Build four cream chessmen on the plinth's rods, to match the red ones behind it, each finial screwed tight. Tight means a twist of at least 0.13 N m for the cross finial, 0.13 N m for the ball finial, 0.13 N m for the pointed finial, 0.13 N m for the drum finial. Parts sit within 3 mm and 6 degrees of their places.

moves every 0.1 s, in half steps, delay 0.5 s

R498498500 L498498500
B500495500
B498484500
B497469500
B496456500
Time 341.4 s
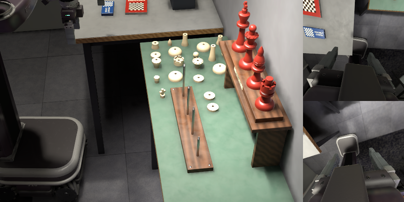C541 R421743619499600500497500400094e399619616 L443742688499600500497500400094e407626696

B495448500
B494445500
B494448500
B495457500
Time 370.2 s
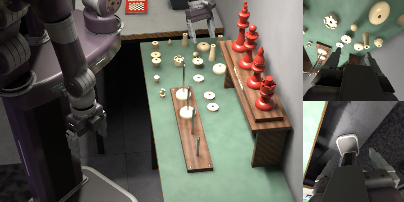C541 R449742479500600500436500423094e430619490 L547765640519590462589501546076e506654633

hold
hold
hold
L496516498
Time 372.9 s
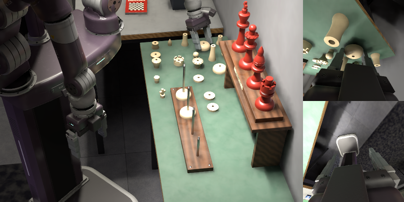C541 R449742479499600500436500423094e430619490 L550785660527591468577500564056e505682644

L469444385496530505500
L467454376496534505500
L466462375496536505500
L468464373496540505500
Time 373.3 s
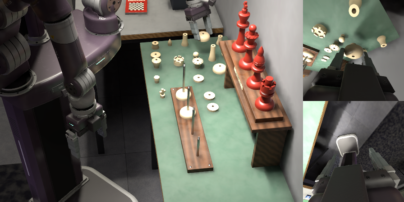C541 R449742478499600500436500423094e430619490 L547767650524591466581500558056e504662639

L470464374495542504500
L476462372496546501500
L481462371497548500500
L485462373499550498500
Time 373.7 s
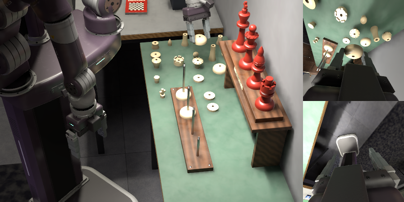C541 R449742478499600500436500423094e430619490 L541756625513591461592503538056e505646627

L489462375498552497500
L493462374496552498500
L497462376496550498500
L500464376496550498500
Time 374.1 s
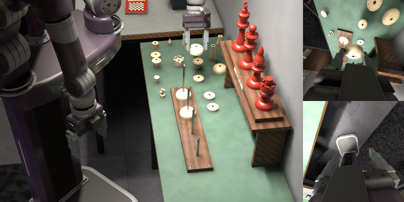C541 R449742478499600500436500423094e430619490 L535749599498591459600505507056e506636611

L502470375496548498500
L503484384496542498500
L505502395495536496500
L502528418496528498500
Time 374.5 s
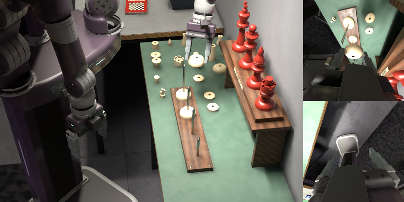C541 R449743478499600500436500423094e430619490 L533741572484591462595504470056e507630592

L501548439496520498500
L501552466496512498500
L499544486
L498526497
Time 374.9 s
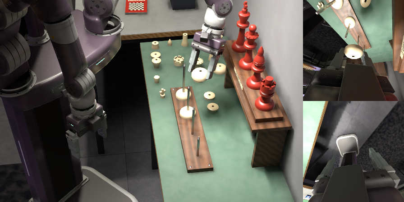C541 R449743478499600500436500423094e430619490 L534737547474591468580502440056e507629575

hold
hold
L499498498
L498498497
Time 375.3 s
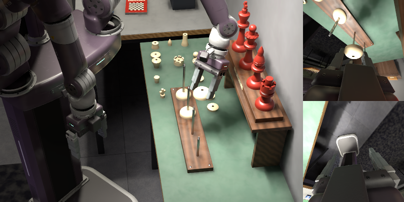C541 R449743478499600500436500423094e430619490 L534747535470591470571501430056e512637566

L488500491
L478500482
L470502475
L467504470
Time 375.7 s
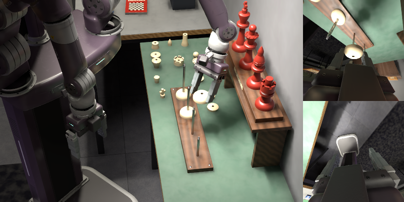C541 R449742478499600500436500423094e430619490 L534749535470591470571500430056e514639565

L476506478
L486506488
hold
L497500500
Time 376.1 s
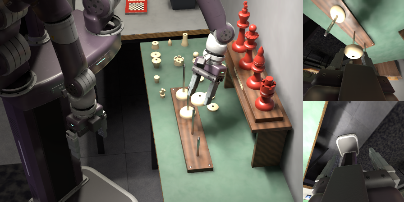C541 R449743478499600500436500423094e430619490 L531750532470591470571500430056e513639564

hold
hold
L498498501
L498502504
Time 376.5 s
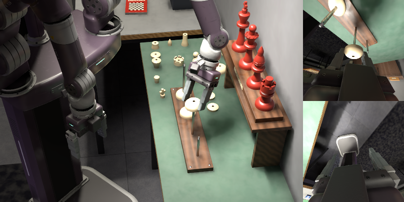C541 R449743478499600500436500423094e430619490 L527751528470591470571500430056e511639560

L498504504
L497506502
L498506501
L498506501
L497508500
L497508500
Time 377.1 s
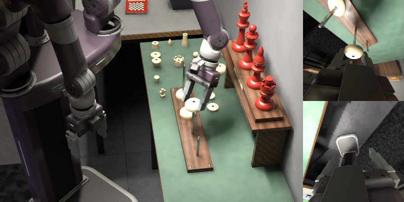C541 R449743478499600500436500423094e430619490 L527752529470591470571500430056e511640560

L498508501
L498508501
L498508501
hold
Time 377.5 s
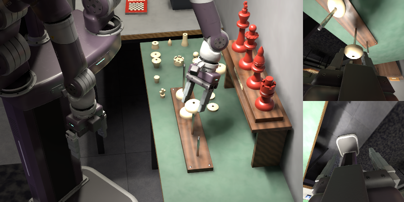C541 R449743478499600500436500423094e430619490 L527753529470591470571500430056e512641560

hold
hold
L497524502
L497552502
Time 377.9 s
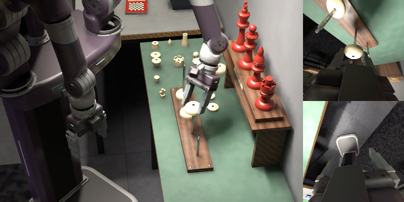C541 R449743478499600500436500423094e430619490 L527756529470591470571500430056e513643560

L497572502
L497582502
L497584502
L497576502
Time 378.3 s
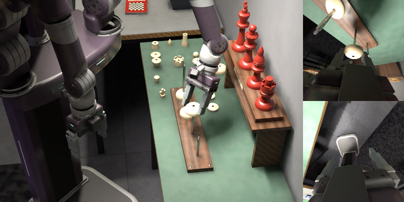C541 R449743478499600500436500423094e430619490 L527756529471591470571500430056e513643560

L497554502
L497530502
L497512502
hold
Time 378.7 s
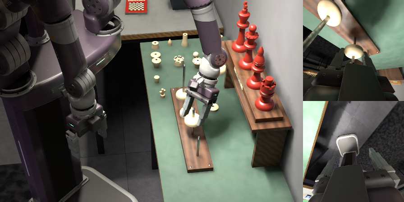C541 R449743478499600500436500423094e430619490 L527771529470590470571500430056e518655558

hold
hold
L498498501
hold
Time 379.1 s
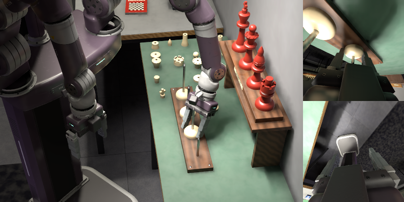C541 R449743478499600500436500423094e430619490 L527783529470591470571500430056e521666557

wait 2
L498498501500500500517
L498500501
L497500502
hold
L497490500
L497468500
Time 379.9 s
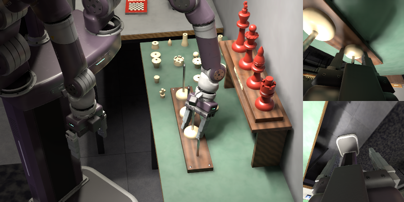C541 R449743478499600500436500423094e430619490 L527783529470591470571500430056e521666557

L498442501
L498410504
L497392512
L494384528503502500500
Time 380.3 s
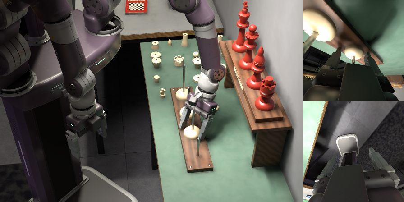C541 R449742478499600500436500423094e430619490 L527784529470591470571500430073e521666557

L491390545506506498500
L490408559506512495500
L489426577508512494500
L487444594509508495500
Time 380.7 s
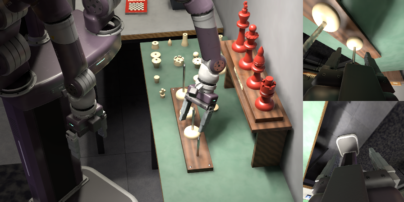C541 R449743478499600500436500423094e430619490 L527772529471591470571499430073e518656558

L489458610509504493500
L499468620509500493500
L510472624511498491500
L524474623512496493500
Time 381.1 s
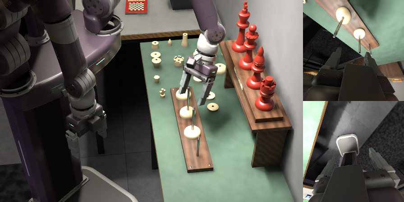C541 R449743478499600500436500423094e430619490 L526749538473592473568499427073e509635565

L538478617512496493500
L552478616511500491500
L561478612513504490503
L569480606513508490500
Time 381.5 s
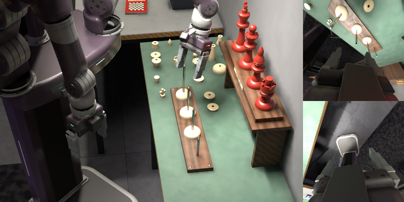C541 R449743478499600500436500423094e430619490 L525739560477595478566499425073e502625578

L571486602511512491500
L568494594511514491500
L563510585510516490500
L559528576508518491500
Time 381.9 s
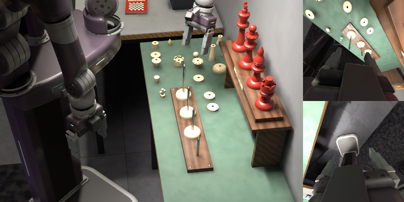C541 R449743478499600500436500423094e430619490 L534734586484597484568499426073e501623590

L547548564508520491500
L536568550507522489500
L527588538507526489500
L517604522507528489500
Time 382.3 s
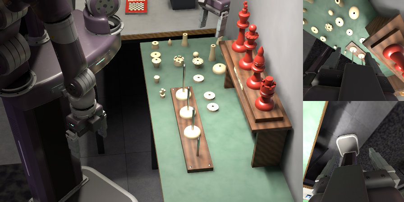C541 R449742478499600500436500423094e430619490 L549732607489599491562500421076e506628598

L509614511505524491500
L501616504504514492500
L498602501502504496500
L497572500
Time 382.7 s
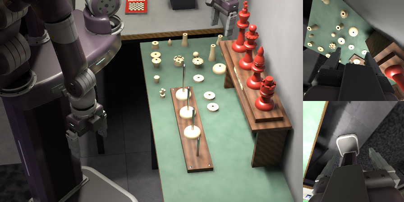C541 R449742478499600500436500423094e430619490 L560742620494600496550500413076e514638605

L497544500
L497520500
hold
hold
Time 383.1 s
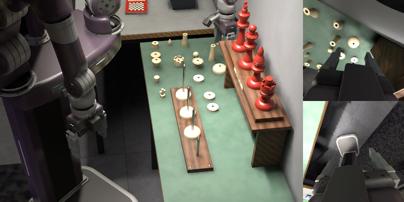C541 R449742478499600500436500423094e430619490 L563769624499600500534500406076e523659609

hold
L496516498
L492534496
L491544495
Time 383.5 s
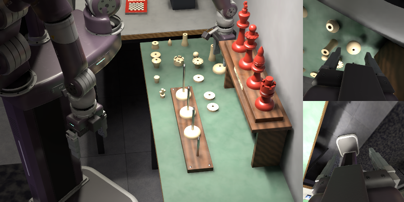C541 R449742478499600500436500423094e430619490 L563777624499600500535500406076e524664610

L494544495
L496532498
L497518500
hold
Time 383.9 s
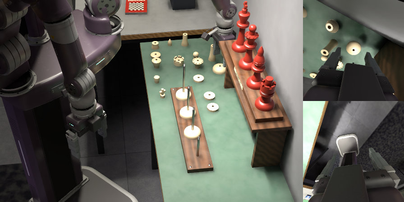C541 R449742478499600500436500423094e430619490 L563779623500600500535500406076e525665610

hold
hold
L497498500502500499475
hold
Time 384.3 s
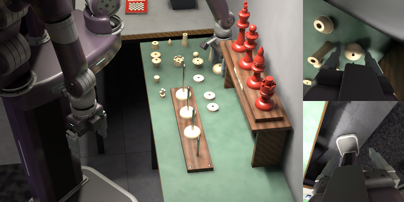C541 R449742478499600500436500423094e430619490 L562788623499600500535500406076e526672610

hold
hold
hold
L498498501499500498494
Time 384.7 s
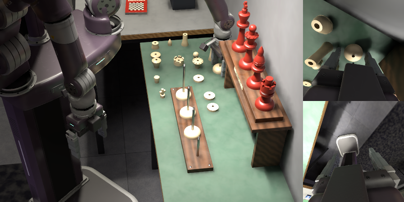C541 R449742478499600500436500423094e430619490 L562789623500600500535500406076e526673610

hold
L497498500500500500500
hold
hold
L497474500
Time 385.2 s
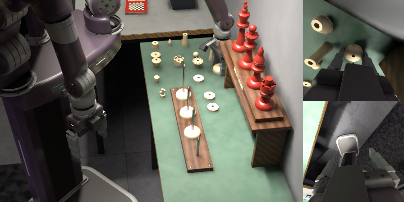C541 R449742478499600500436500423094e430619490 L562789623500600501535501406057e526673610

L497446500
L497414500
L496392498
L496376498
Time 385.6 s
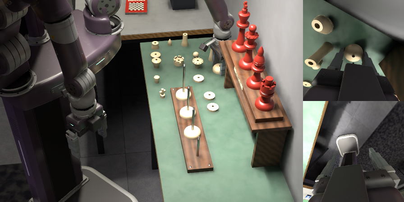C541 R449742478499600500436500423094e430619490 L562789623500600500535500406057e526673610

L496372498
L495374494
L489384486
L481398472498496501500
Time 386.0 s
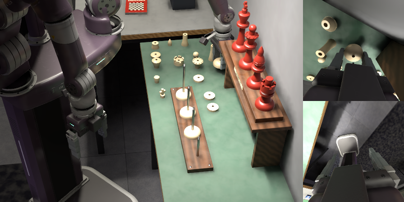C541 R449743478499600500436500423094e430619490 L562776623501600501535500406057e523659609

L475412458498494501500
L466434443500494503500
L456456427
L449476411498502501500
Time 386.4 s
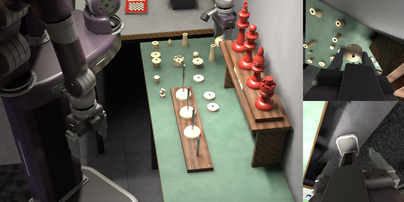C541 R449743478499600500436500423094e430619490 L562753622501600501535500406057e516644606

L443494400498504501500
L438508394498506501500
L438516391497510502500
L440520387497512502500
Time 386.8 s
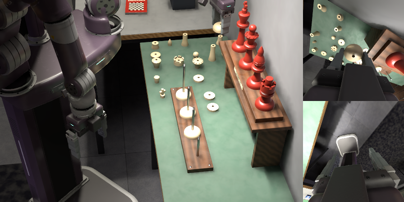C541 R449742478499600500436500423094e430619490 L557734614501600501538500407057e507629599

L445522383497516500500
L455524380497518500500
L465524380498520501500
L476524377497520502500
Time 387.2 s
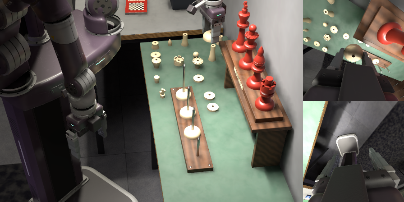C541 R449742478499600500436500423094e430619490 L545733594501600501536501407057e499622588

L486524374496518501500
L498524373496514501500
L507524375497512500500
L515526375
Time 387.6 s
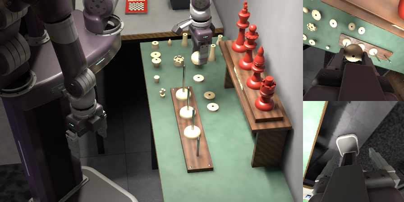C541 R449742478499600500436500423094e430619490 L534738569501600501525501403057e496622576

L519528377
L518532383
L516536394
L511536426496498498500
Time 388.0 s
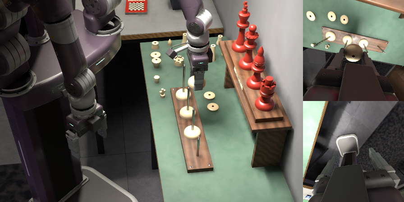C541 R449743478499600500436500423094e430619490 L531743543500600501512501401057e498627561

L507530457
L503516480
hold
hold
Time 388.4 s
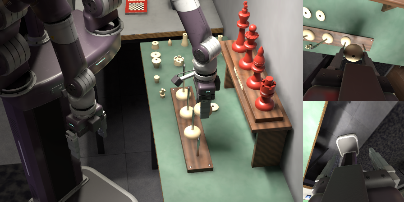C541 R449743478499600500436500423094e430619490 L534750517500600502509502400057e501638545

hold
hold
hold
L500498503
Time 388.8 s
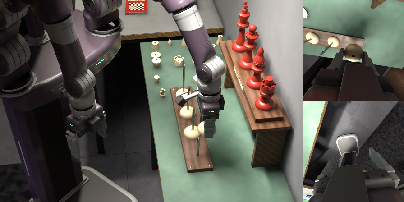C541 R449743478499600500436500423094e430619490 L536756505500600501510501401057e503646538

hold
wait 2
L483510501
L467520500
L469520499
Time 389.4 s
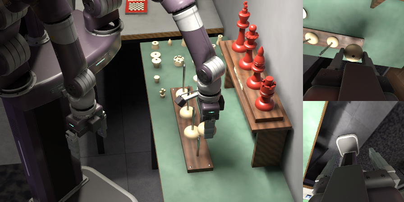C541 R449743478499600500436500423094e430619490 L536756505501600500510500400057e503646538

L478516502
L488510501
hold
hold
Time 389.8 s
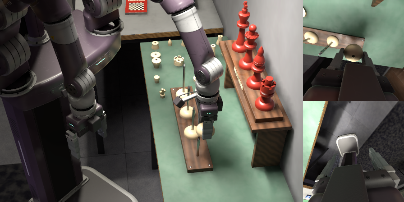C541 R449743478499600500436500423094e430619490 L534758505501600500510500401057e502647537

hold
L498500501
L500502503
L500504503
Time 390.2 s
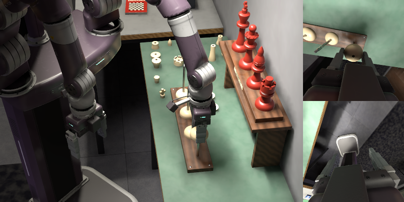C541 R449743478499600500436500423094e430619490 L530761505501600500510500401057e501648536

L498504501
L498506501
L498508501
L498508501
L498512504
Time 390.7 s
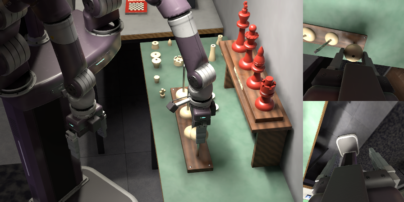C541 R449743478499600500436500423094e430619490 L530762505501600500510500400057e501648536

L500510503
L500508503
L498506504
L498504504
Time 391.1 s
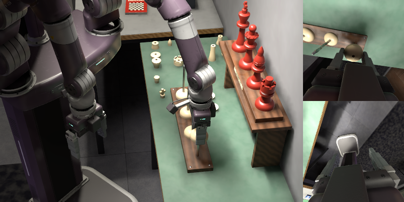C541 R449743478500600500436500423094e430619490 L530763505501600500510500400057e502649535

hold
L498502504501500502500
hold
L499500506
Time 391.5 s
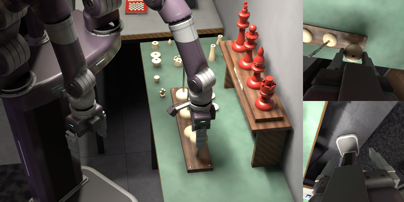C541 R449743478500600500436500423094e430619490 L530766505501600500510500400057e502651535

L499508506
L499524506
L499544506
L499558506
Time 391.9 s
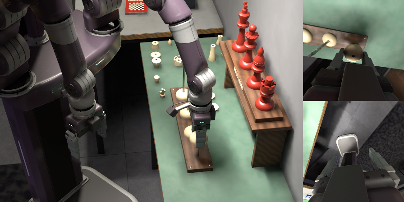C541 R449743478499600500436500423094e430619490 L530766505500600500510500400057e502652535

L499562506
L499554506
L499540506
L499524506
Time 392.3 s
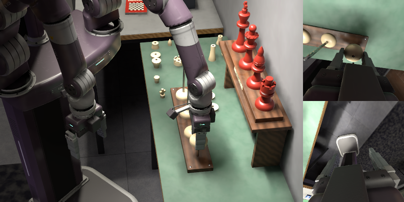C541 R449743478500600500436500423094e430619490 L530770505500600500510500400057e503654534

L499512506
hold
L499502506
hold
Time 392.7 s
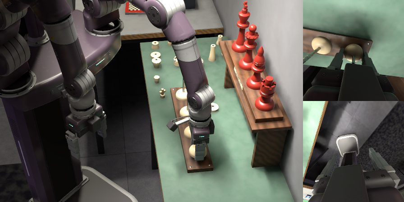C541 R449743478500600500436500423094e430619490 L530783505500600500510500400057e506665531

hold
L500498503500500500500
hold
hold
hold
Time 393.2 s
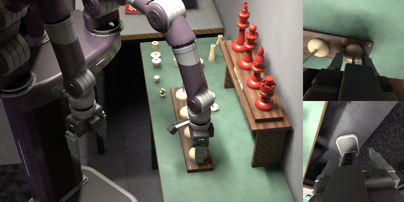C541 R449743478500600500436500423094e430619490 L530784505500600500510500400057e506667531

L498498501
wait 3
L500498503500500500516
hold
L499498506
hold
L498494501
L498474501
L498448501
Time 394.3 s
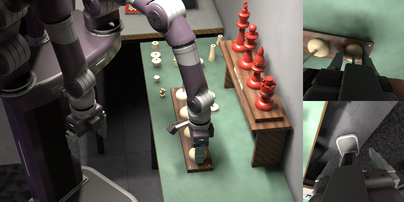C541 R449743478499600500436500423094e430619490 L530784505500600500510500400058e506667531

L498416501
L500390503
L497384510500504500500
L499390521501506502500
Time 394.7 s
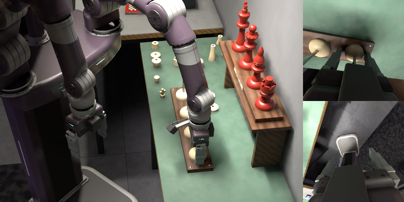C541 R449743478499600500436500423094e430619490 L530784506500600500510500400073e506666531

L501414547503508500500
L502444574503508500500
L503474599
L503494619
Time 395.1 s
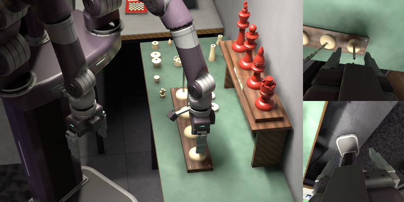C541 R449743478499600500436500423094e430619490 L530768506500600499510499400073e503653535

L504504626
L504506629501496502496
L503508632503494500500
L504508629503492500495
